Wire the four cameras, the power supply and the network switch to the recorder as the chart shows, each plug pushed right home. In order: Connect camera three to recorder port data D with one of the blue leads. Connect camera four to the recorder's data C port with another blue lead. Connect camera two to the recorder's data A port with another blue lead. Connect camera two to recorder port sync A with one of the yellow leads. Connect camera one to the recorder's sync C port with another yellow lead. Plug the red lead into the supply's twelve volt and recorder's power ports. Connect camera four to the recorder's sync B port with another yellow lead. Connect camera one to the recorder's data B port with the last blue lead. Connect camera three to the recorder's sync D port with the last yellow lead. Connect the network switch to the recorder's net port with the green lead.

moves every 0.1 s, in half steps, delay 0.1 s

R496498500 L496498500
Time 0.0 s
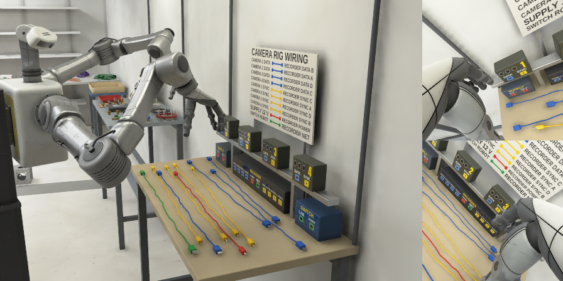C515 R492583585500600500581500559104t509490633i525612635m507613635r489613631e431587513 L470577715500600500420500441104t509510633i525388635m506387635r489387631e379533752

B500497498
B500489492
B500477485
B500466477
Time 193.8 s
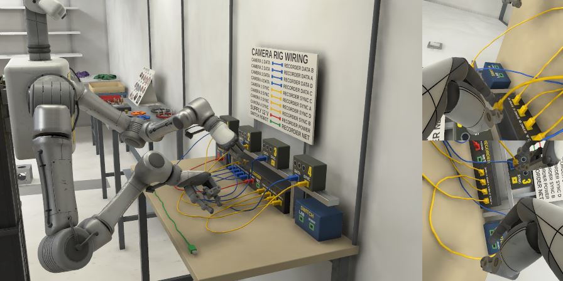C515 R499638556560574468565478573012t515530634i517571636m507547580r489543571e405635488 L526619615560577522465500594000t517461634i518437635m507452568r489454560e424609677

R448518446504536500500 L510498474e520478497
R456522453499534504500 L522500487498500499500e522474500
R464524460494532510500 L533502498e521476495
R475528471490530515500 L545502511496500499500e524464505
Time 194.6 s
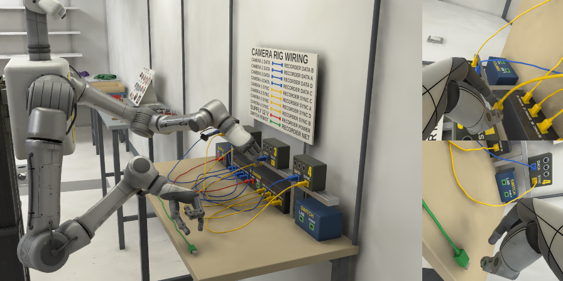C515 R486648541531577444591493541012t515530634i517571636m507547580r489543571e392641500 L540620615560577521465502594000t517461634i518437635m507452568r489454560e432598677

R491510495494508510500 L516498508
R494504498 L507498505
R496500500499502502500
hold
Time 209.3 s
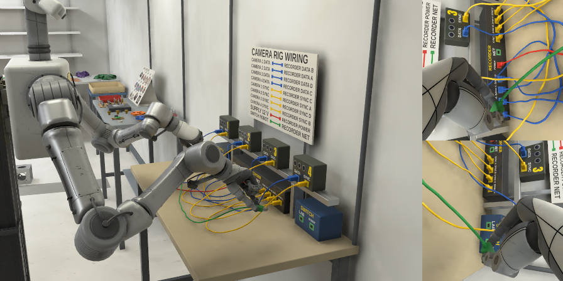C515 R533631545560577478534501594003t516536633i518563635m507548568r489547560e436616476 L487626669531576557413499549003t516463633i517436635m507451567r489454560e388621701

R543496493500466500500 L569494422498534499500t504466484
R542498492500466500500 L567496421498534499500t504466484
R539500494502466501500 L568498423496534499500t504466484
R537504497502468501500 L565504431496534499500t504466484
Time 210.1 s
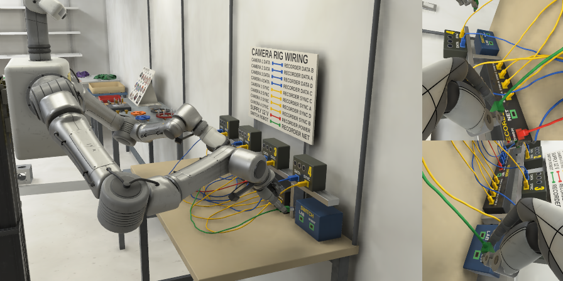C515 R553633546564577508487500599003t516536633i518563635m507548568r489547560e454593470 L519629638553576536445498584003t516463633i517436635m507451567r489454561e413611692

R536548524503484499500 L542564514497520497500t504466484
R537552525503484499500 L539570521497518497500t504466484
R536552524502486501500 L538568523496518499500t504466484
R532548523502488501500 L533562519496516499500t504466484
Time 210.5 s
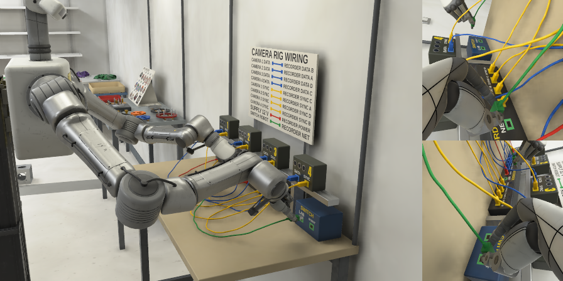C515 R560643550562576517477498597003t516536633i518563635m507548568r489547560e460597478 L527640640558576529456500590003t516463633i517436635m507451567r489454561e414609692

R527540519502488501500 L528552517496512499500t504466484
R518526514t504536484i506464481 L519538512498510499500t504466484
R509514510500496500500t504536484 L512524509t504466484
R500506504t503529488i505470486m500501499r500500499 Lt504465484i507535482
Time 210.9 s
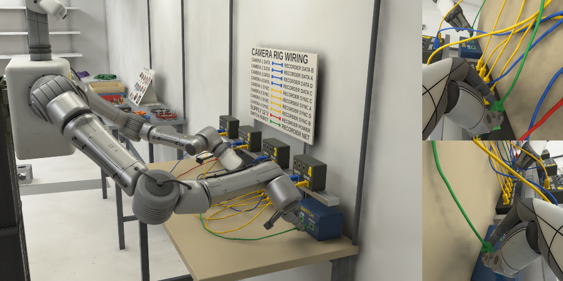C515 R567652555560577523469496595003t516536633i518564635m507548568r489547560e466600490 L535652643561576521465502594003t516463633i517436635m507451567r489454561e418606692

R497500501t502521493i503477491m500501498r500501499 Lt504465484
Rt501516495i502482493 Lt504465484
Rt501517495m499500500 Lt504465484
Rt501518494m500500501r500499500 Lt504465484
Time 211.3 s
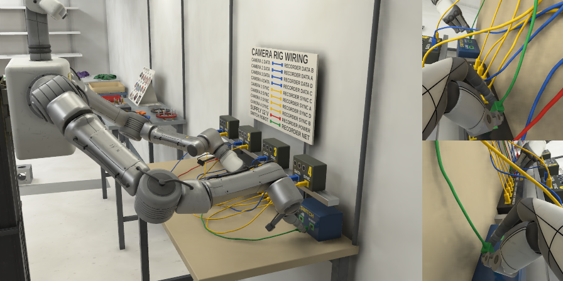C515 R567653555560576524468496595005t516535634i517564635m507549566r489547559e467600491 L535653643561576521465502594003t516463633i517436635m507451567r489454560e418606692

Rt502518494i503483494 Lt504465484
Rt502518494 L497498503t504465484
Rt501518494r500500501 Lt504465484
Rt501518494 Lt504465484
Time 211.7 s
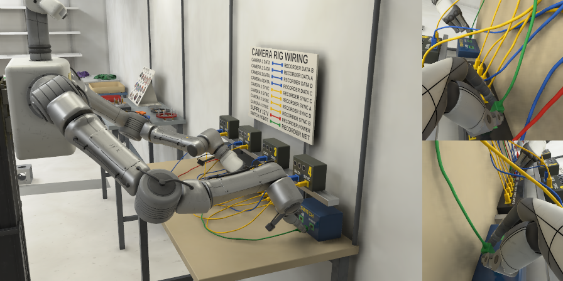C515 R567653555560577524468496595005t516535634i517564636m507549567r489547559e467600491 L535653643561577521465502594003t516463633i517436635m507451567r489454560e418606692

R497496501t501518494i503482493 Lt504465484
Rt501518494 Lt504465484
Rt501518494 Lt504465484
R497496501t501518494 Lt504465484
R499496504498498499500t501518494 L499498502498502499500t504465484
R500496504t501518494 L501496503t504465484
R502496505t501518494 L504496506498500499500t504465484
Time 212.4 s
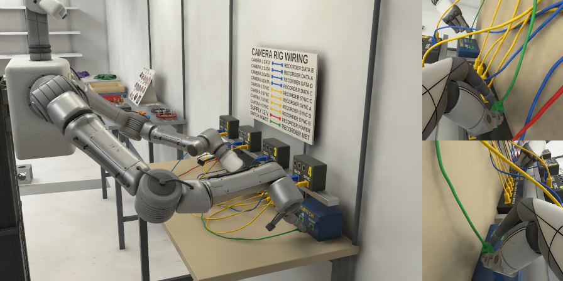C515 R568653555560577524467496594005t516535634i517564635m507549567r489547560e467600491 L535653643561577520466502594003t516463633i517436635m507451567r489454561e418605692

R506496507497500501500t501518494 L507496505498500499500t504465484
R508496507t501518494 L509496504t504465484
R508496507t501518494 L507496503t504465484
R507496505t501518494 L505496504t504465484
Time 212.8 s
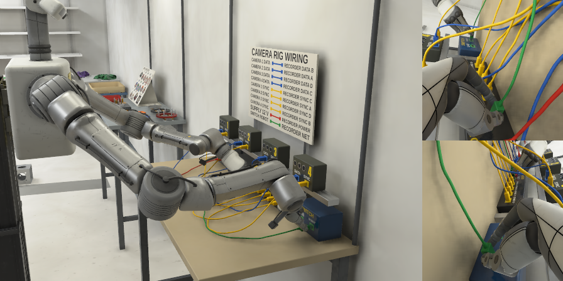C515 R569653556559577523467497594005t516535634i517564635m507549567r489547560e469599493 L537653644561577520466503594003t516463633i517436635m507451567r489454560e419604692

Rt501522493i504479492 L505498504t504465484
R503498503t502525491i505475490 Lt504465484
Rt502529488i504472487 Lt504465484
Rt503532486i506468484 Lt504465484
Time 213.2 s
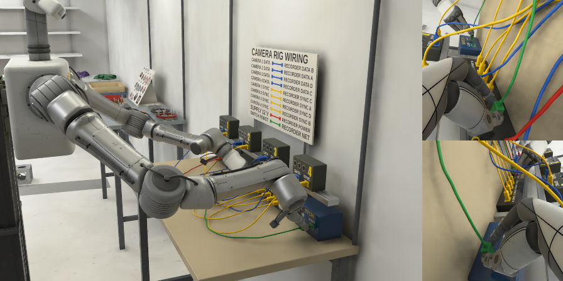C515 R570652557559577523467497594004t516536634i517564636m507549567r489547560e470599495 L538653644561577520466503594003t516463633i517436635m507451567r489454560e420603692

Rt503535484i507465482 Lt504465484
Rt504536483i506464480 L499498502t504465484
Rt503536483 Lt504465484
R501498503t504536483 L499498502t504465484
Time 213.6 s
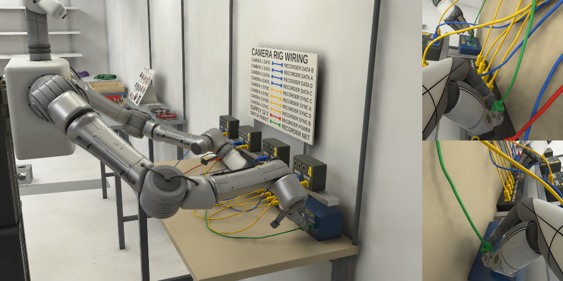C515 R570652557559577523467497594004t516536634i518564636m507549567r489547560e470599494 L538653645561577520466503594003t516463633i517436635m507451567r489454560e420603692

R505498504t504536483 L503498503t504465484
R509498505t503536483 L507500505t504465484
R515500506t503536483 L512502507t504465484
R519500507t503536483 L516502508t504465484
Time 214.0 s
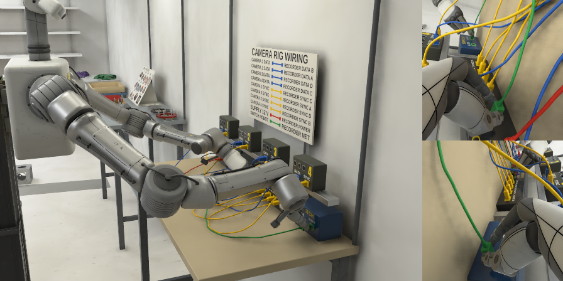C515 R571652557559577523467497594004t516537634i517564635m507549567r489547560e470599495 L538652645561577520466503594003t516463633i517436635m507451567r489454560e420603692

R519500507501500498500t503536483 L518502509t504465484
R519502507t504535483 L516502508t504465484
Rt504535483 Lt504465484
R510498506t504535483 Lt504465484i507535482
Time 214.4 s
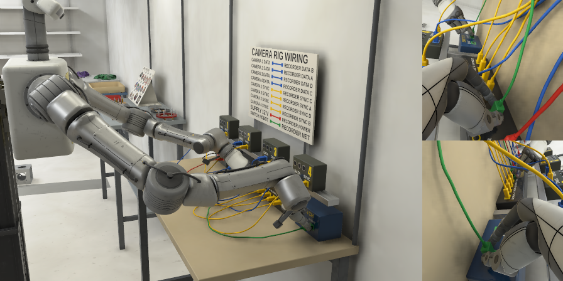C515 R572653557559577523467497594003t516537634i518564635m507549567r489547560e472598498 L540653645561577519466503594003t516463633i517436635m507451567r489454561e422602690

Rt504535484 Lt504465484
Rt504535484 Lt504465484
R509498505t504535484 Lt504465484
R507498505t504535484 L505500504t504465484
R503498503t504535484 L501500503t504465484
R497496501t504535484 L497500501t504465484
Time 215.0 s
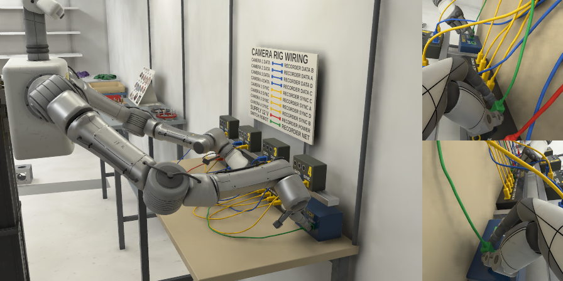C515 R572653557559577523467497594004t516536634i518563635m507549567r489547560e472598498 L540653645561577520466503594003t516463633i517436635m507451567r489454560e422602691

R496496500t504536484 L494498500t504465484
R494496500t504536483 L492498499t504464484
R494496500t504536483i507464481 L492498499t504464483
R494496500t504536483 Lt504464483
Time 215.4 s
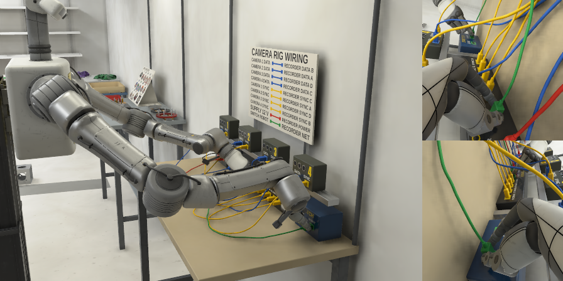C515 R572653557559577523467497594004t516536634i517563635m507549567r489547560e471599496 L540653645561577520466503594003t516463634i517436635m507451567r489454560e421603691

Rt503529488i505470486r500500499 Lt504464483i507536481
Rt502521492i504478491m500500499 Lt504464483
Rt502520493i503479491 Lt504464483
R495496502t503526490i503473488m500499500 L496498500t504464483
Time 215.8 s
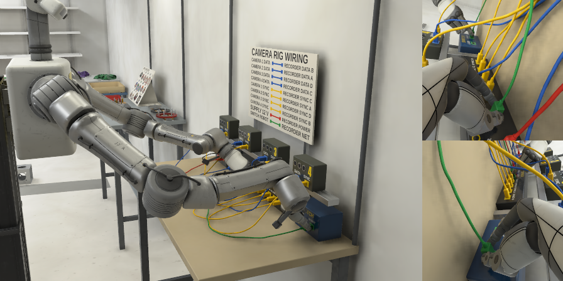C515 R572653557560577523467497594004t516536634i520564636m507549567r489547560e470599496 L540653645561576520466503594003t516463634i517436635m507451567r489454560e421603692

R500498504t503529488i504469485 L501498503t504464483
R505496504t501516495i503484494m500500501 L503498503t504468486i506533484m500500501
Rt500501500i501500500m500501500 Lt502482494i503518493m500501505r500501504
Rt500499500i501501500 L502500501t500500499i500500499m500501509r500502509
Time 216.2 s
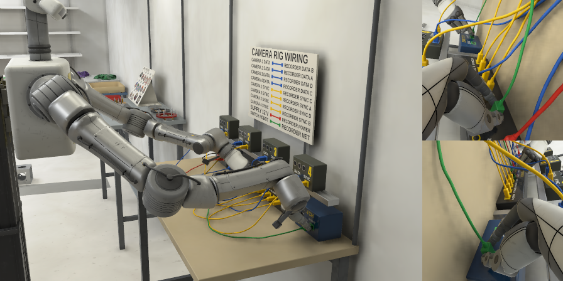C515 R572653557559577523467497594004t516536634i518564636m507549567r489547559e471599497 L540653645561577520466503594003t516463634i517436635m507451568r489454561e421602691

Lt499507500i499494500m500501507r500501508
Rt500499500i500501500 Lt499507501i498493500r500501506
Rr500500501 Lt499506501i498493500m500500502r500501503
Rt499496500i499505500m500499501 Lt499502500i499498500m500500502
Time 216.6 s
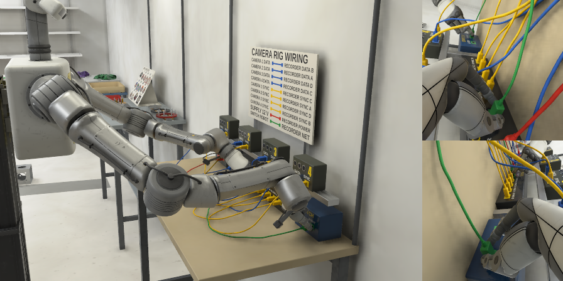C515 R573653557559577523467497594008t516534634i518566636m507549567r489547559e471598497 L540653645561577520466503594010t515468634i517431635m507453576r489456569e422602691

Rt499495500i499505500m500499506r500498505 Lm500500502
Ri498504500r500497507 Lt500499500m500500502
Rt500499500m499500506r500497507 Li500501500m499500502
R494494500t500501500m499501505r500499506 L494494500m499500502
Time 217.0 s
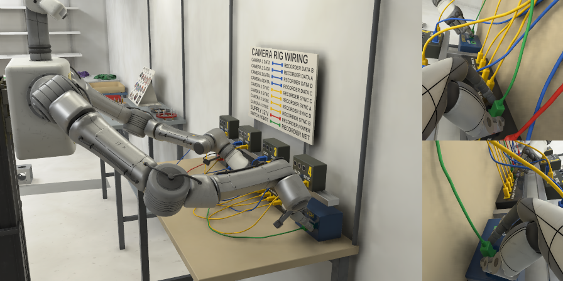C515 R573653557559577523467497594015t515529634i517571636m507548572r489544566e471598497 L540653645561577520466503594013t515470634i516428635m507453578r489457571e422602691

R486486497r500500504 L486486497
R473470492498502499500m500500502r500500503 L473472492m500500501
R458452486m500500502 L458454486502498501500
R444440483498502499500m500500502 L443440480
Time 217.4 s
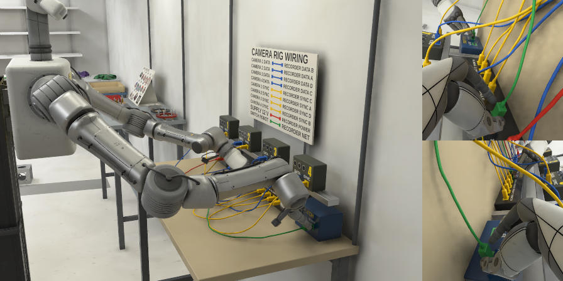C515 R571650557560577522468498595014t515530634i516572636m507549576r489543571e469598493 L538650644561577520466503594013t515470634i516428635m506453580r489457571e420603693

R435430479499502497500m500500502e466472427 L433432478502496501500
R435426479499502497500e467468431 L431430484502496501500
R440430483498502499500m500499501e472468444 L435432496502496501500
R452438492500502500500m500499501e478472457 L440438517502496501500
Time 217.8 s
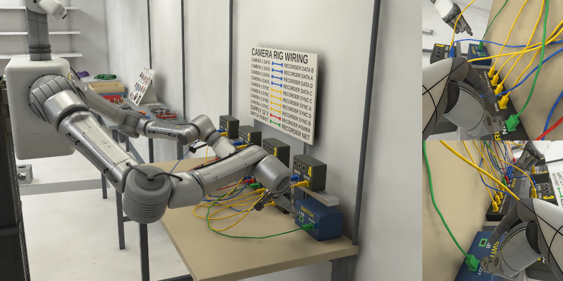C515 R557635552561576520470500595014t515530634i516572636m507548578r489543571e459591474 L524635640561576523463501593013t515470634i516428635m507453580r489457571e412604700

R462446498500504500500m500499501 L447448544502496501500
R473452503500504500500m500499501 L451454565501496503500
R480458507500504500500 L454458581501494503500
R486460509500504500500m500500501 L455460588500494500500
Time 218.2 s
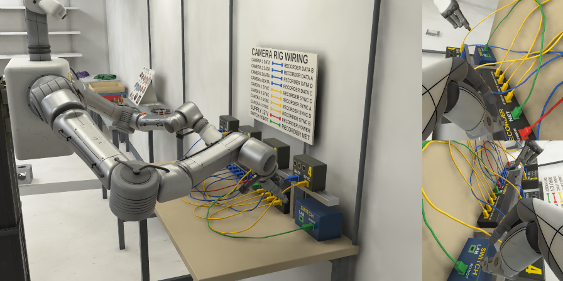C515 R550625551562576518472500596013t515530634i516572636m507547580r489543571e457587469 L514626648560576525461500592013t515470634i516428635m507453580r489457571e406601709

R485462511500504500500 L455464590500494500500
R483460511500504500500 L456462592499494502500
R483460511500504500500 L456462592499494502500
R485460511500504500500 L456462590
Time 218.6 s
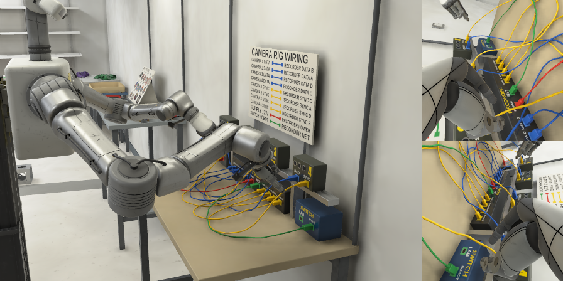C515 R547616553563577515475501597013t515530634i516572636m507547580r489543571e457583467 L504617669558576528457500590013t515470634i516428635m507453580r489457571e391591724

R485462511500504500500 L456462590500496500500
R486462509500506500500 L456462590500494500500
R484462509 L456462590500494500500
R484462509500504500500 L455462590500494500500
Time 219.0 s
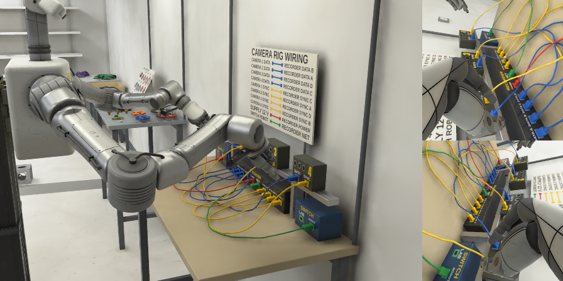C515 R545609555563577513479501598013t515530634i516572636m507547580r489543571e457580466 L495609687558576530453500589013t515470634i516428635m507453580r489457571e377580734

R484462509500504500500 L455462590499494502500
R483462511502506501500 L457462589499494502500
R486462509 L457462589502494501500
R486464509500504500500 L459466585502494501500
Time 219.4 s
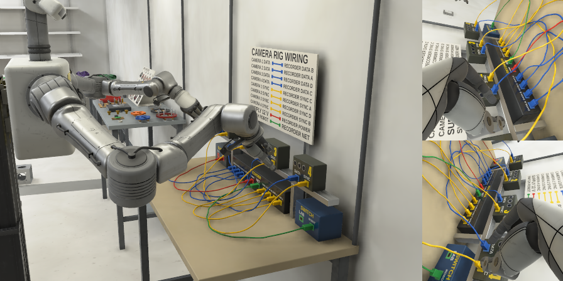C515 R542602557563577511482500598013t515530634i516572636m507547580r489543571e457578465 L487602704556576531450501587013t515470634i516428635m507453580r489457571e366570739

R486466508500504500500 L463468574
R490474505500504500500 L471474558500496500500
R493482502 L480482540
R496490500 L489490522
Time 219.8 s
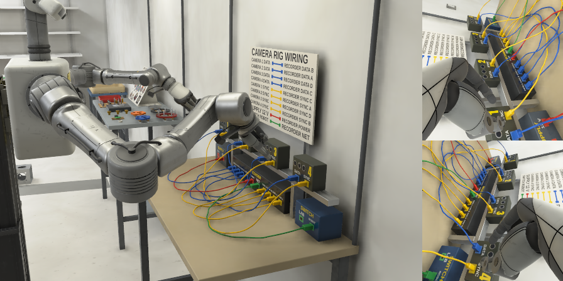C515 R540595558563577509485500599013t515530634i516572636m507547580r489543571e458575465 L479596720555576534447500585013t515470634i516428635m507453580r489457571e354558741

L495494509
hold
hold
hold
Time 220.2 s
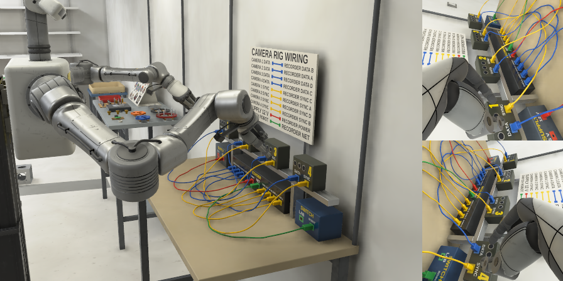C515 R540594558563577509485500599013t515530634i516572636m507547580r489543571e458575465 L479595723555576534447500585013t515470634i516428635m507453580r489457571e353557741

hold
hold
L497498497
hold
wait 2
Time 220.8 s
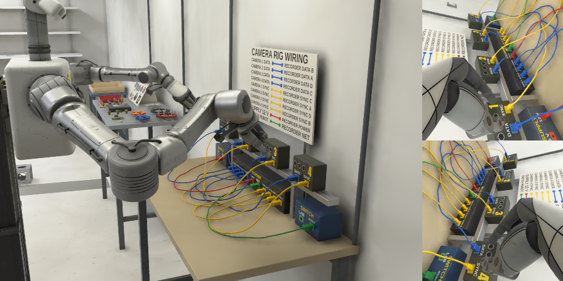C515 R539594558563577509485500599013t515530634i516572636m507547580r489543571e458575465 L479595722555576534447500585013t515470634i516428635m507453580r489457571e353557741

hold
hold
hold
hold
